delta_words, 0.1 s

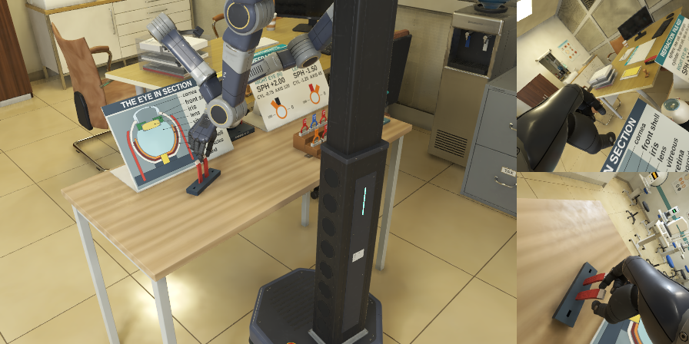R -199 795 1402, -15 98 8, -45 0 -89, 11, tips 15 28 124, 15 65 126, 6 44 74, -10 41 66, -22 39 59. L -279 518 1591, -1 93 37, 3 37 -93, 21, tips 15 -22 125, 16 -72 126, 6 -43 74, -10 -40 66, -21 -39 59. Base. Camera 891, -1 52 85, 100 2 0

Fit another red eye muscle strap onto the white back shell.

R right 0 tipaway 0 open 1t500500500i500500500m499500500r500500500l500500500 L right 0 open 1t500501500i500500500m500500500r500500500l500500500 B500500500
